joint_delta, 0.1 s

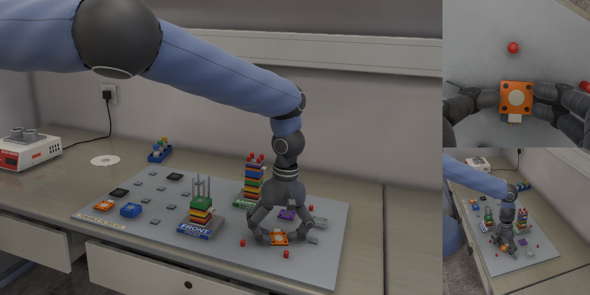R joints 101 65 -124 73 -68 11 -39, 736 -760 15, -1 0 -100, -74 67 1, 39, tips 0 -31 159, 15 30 160, -15 31 160. Torso joints 672. Base. Camera 77 -1228 552, 65 68 -34, 73 -68 2

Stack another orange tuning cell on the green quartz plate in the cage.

R506503502503493499499484t500504499i500497499m500498499 B500500500
